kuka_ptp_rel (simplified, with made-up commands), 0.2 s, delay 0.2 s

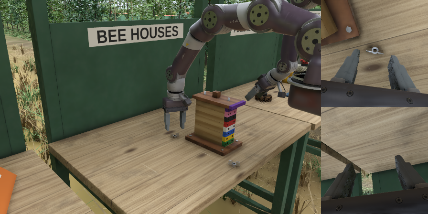R joints 0 43 35 103 -1 -40 0, 507 -189 114, 64 1 -77, -1 100 0, 76. L joints 8 70 14 62 0 34 -26, 549 260 52, 0 0 -100, 31 95 0, 55. Torso joints 820. Base. Camera -268 900 514, 77 -54 -34, -57 -82 0

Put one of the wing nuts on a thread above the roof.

R: PTP_REL {A1 0.01, A2 -0.02, A3 0.02, A4 0.03, A5 -0.01, A6 -0.05, A7 0.00}
L: PTP_REL {A1 0.06, A2 2.10, A3 -0.11, A4 -1.54, A5 0.01, A6 -0.46, A7 -0.07}
